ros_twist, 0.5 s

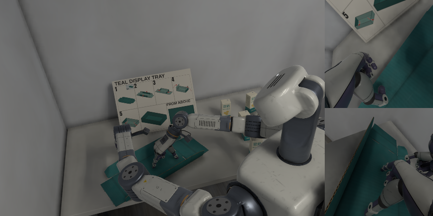R 625 17 11, 1 0 -100, 22 98 1, 73, tips 15 -13 123, 16 106 123, 6 44 74, -10 40 66, -21 39 60. L 764 128 27, -8 9 -99, -92 37 10, 29, tips 16 -17 107, 16 -77 108, 6 -44 75, -10 -40 66, -21 -39 59. Base. Camera -223 536 987, 70 -45 -56, -60 -80 -11

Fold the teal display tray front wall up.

right_twist: {linear: {x: 0.000, y: 0.000, z: 0.000}, angular: {x: 0.00, y: 0.00, z: 0.00}}
right_gripper: {position: 0.058}
right_thumb: {thumb_x: 0.000, thumb_y: 0.000, thumb_z: 0.000}
right_index: {index_x: 0.000, index_y: 0.000, index_z: 0.000}
right_middle: {middle_x: 0.000, middle_y: 0.000, middle_z: 0.000}
right_ring: {ring_x: 0.000, ring_y: 0.000, ring_z: 0.000}
right_little: {little_x: 0.000, little_y: 0.000, little_z: 0.000}
left_twist: {linear: {x: -0.045, y: 0.003, z: -0.003}, angular: {x: 0.00, y: 0.00, z: 0.00}}
left_gripper: {position: 0.028}
left_thumb: {thumb_x: 0.000, thumb_y: 0.000, thumb_z: 0.000}
left_index: {index_x: 0.000, index_y: 0.000, index_z: 0.000}
left_middle: {middle_x: 0.000, middle_y: 0.000, middle_z: 0.000}
left_ring: {ring_x: 0.000, ring_y: 0.000, ring_z: 0.000}
left_little: {little_x: 0.000, little_y: 0.000, little_z: 0.000}
cmd_vel: {linear: {x: 0.000, y: 0.000}, angular: {z: 0.000}}
